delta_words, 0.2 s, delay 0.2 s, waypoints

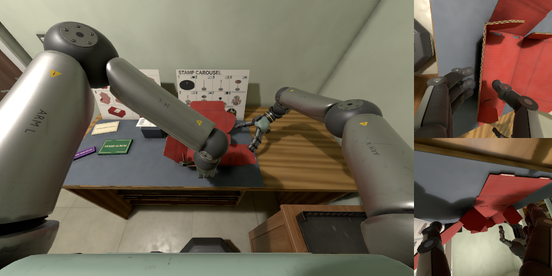R 190 541 486, -73 63 -27, 30 -6 -95, 126, tips 0 -86 139, 23 84 141, 0 84 141, -23 83 141. L -4 533 320, -2 90 44, -3 -44 90, 33, tips 0 26 144, 23 -26 146, 0 -25 146, -23 -25 146. Base. Head 0 48. Camera 611, 0 75 67, 100 0 0

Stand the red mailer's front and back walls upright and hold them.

R left 56 down 18 near 4 tipaway 0t500503502i500497501m500496501r500498501 L left 2 down 28 away 12 tipaway 0 close 1t500501501i500500500m500500500r500500500 B500500500
